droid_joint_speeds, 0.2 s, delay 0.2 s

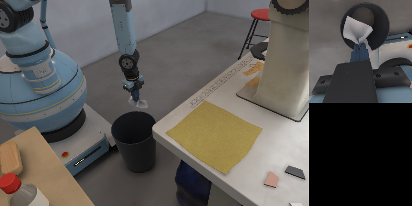R joints -37 58 0 123 -1 -1 38, 546 288 559, 0 0 -100, 0 -100 0, 3. Camera 1246 -191 1221, -58 50 -64, 70 71 -8

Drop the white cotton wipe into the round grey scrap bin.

[-0.04, 0.30, 0.01, 0.01, 0.04, -0.31, 0.00, 0.95]
